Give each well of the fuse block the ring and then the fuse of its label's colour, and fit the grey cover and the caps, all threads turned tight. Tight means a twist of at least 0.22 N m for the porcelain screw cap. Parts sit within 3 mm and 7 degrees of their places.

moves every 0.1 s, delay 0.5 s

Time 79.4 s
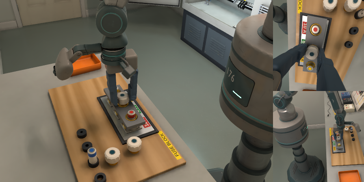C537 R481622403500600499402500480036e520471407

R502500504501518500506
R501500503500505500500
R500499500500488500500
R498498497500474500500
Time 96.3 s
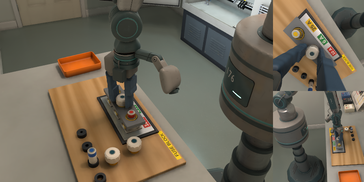C537 R489625402501600501580500439036e521471405

R492500503501558501500
R493500505501558501500
R494500506501559501500
R496500507502559501500
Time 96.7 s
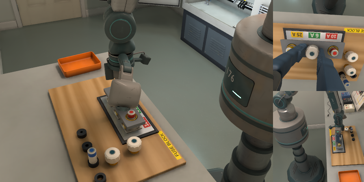C537 R486625400501600500508500400036e520472404

R497500508502557500500
R499499508501552500500
R500499507501546500500
R501499506501538500500
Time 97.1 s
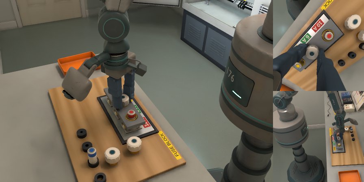C537 R483625401501600499432500427036e519473405

R502499504501532500500
R502499503501525500500
R502499502501519500500
R501499502501512500500
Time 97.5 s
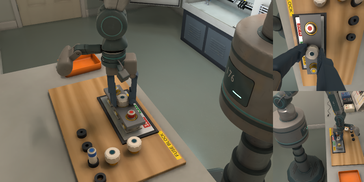C537 R481625404500600499400500499036e519473408

R501499501
hold
hold
R499499501500502500510
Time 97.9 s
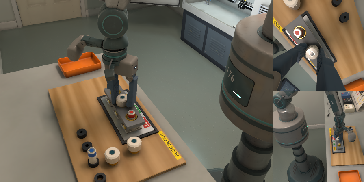C537 R482625406500600499410500544036e519473409

R498499502
hold
hold
hold
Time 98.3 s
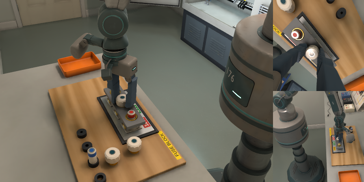C537 R482625407500600500415500552036e519473409

hold
hold
hold
R501495500
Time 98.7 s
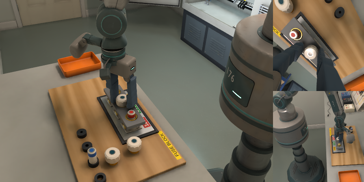C537 R481625407500600500415500553046e518473409

R501489500
R501483499500499500500
R502480498500497500500
R503482495500490500500
R505486491500480500504
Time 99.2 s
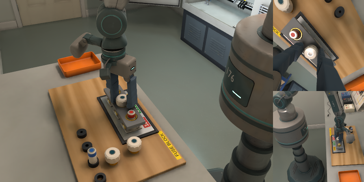C537 R481625407500600500416500554046e519473409

R508493485500468500500
R510497480500458500500
R511499477500452500500
R512499476500449500500
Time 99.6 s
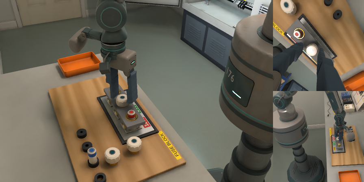C537 R481620407500600500415500552046e522469409

R512499475499447500500
R512499475499447500500
R512499476499447499500
R512499476500447499500
